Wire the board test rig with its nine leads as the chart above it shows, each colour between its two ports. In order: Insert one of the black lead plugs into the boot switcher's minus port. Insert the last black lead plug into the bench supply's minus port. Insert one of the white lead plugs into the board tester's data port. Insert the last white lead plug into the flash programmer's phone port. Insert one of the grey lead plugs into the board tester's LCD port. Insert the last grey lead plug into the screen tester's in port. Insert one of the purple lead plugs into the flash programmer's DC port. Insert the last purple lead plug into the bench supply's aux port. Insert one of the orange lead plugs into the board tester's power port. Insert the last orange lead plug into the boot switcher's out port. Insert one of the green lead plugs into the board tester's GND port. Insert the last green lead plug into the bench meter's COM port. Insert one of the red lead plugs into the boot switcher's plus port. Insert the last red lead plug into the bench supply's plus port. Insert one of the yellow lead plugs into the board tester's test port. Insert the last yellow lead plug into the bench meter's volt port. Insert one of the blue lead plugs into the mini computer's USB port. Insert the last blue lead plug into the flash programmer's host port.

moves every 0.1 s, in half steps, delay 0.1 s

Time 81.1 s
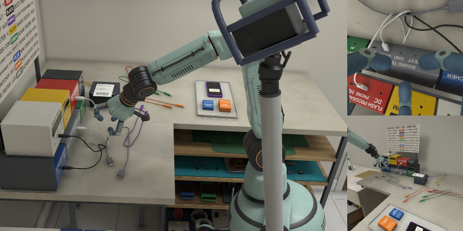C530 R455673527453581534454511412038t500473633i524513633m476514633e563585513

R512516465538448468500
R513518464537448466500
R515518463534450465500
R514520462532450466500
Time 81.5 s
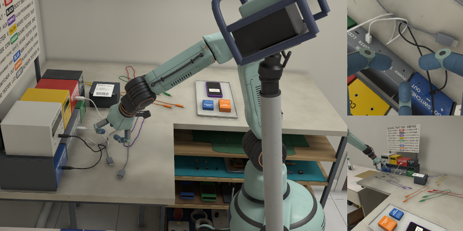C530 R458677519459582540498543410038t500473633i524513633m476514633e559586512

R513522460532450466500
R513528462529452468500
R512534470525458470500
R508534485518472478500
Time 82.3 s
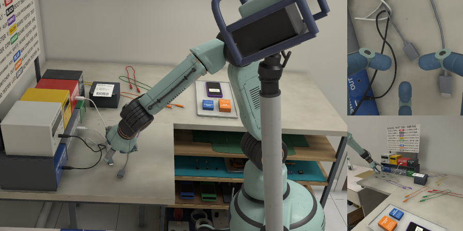C530 R461688511466582546550557435038t500473633i524513633m476514633e551589508

hold
R489518510500502500500
R481534521500504500500
R479542524500506500500
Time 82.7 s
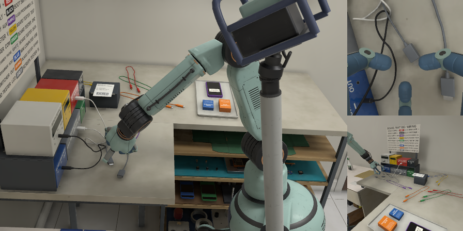C530 R459691513467583546549556434038t500473632i524513633m476514633e548590508

R480544523500506500500
R488538517
R494530510
R498524505
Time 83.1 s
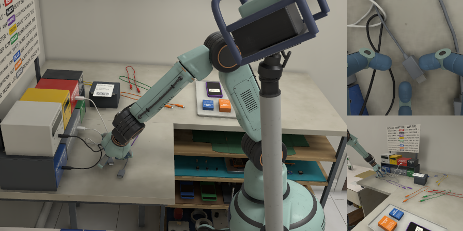C530 R456700517469583547548556433038t500473632i524513633m476514633e542594507

R499520503
R498512501
hold
Ri500502501
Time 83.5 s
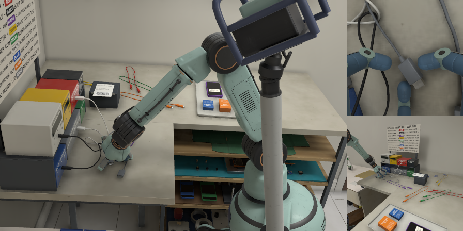C530 R456702517468583546548556432037t500473632i524512632m477512632e540594507

Ri500503501
Rt500505500i496500501m504500501
R499508503
Ri496499501m504499501
R499508503t500503500i496499501m504500501
Rt500503500i496499501m504500501
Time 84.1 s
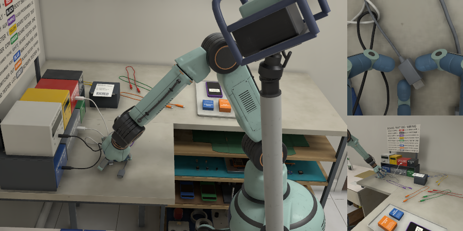C530 R456702517468583546548556432029t500478632i520510632m480510632e540594507

Rt500503500i495500501m504500501
Rt500503500i495500500m505500500
Rt500504500i495499500m505500500
Rt500504500i499502500m501502500
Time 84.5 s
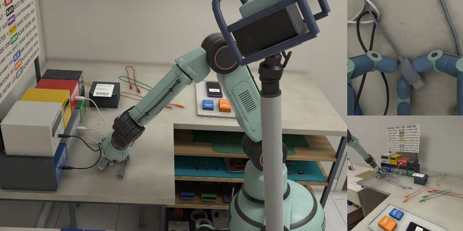C530 R456702517468583546548556432022t500481633i517507633m482508632e540594507

Rt500504500
Rt500504500
Rt500504500
Rt500504500
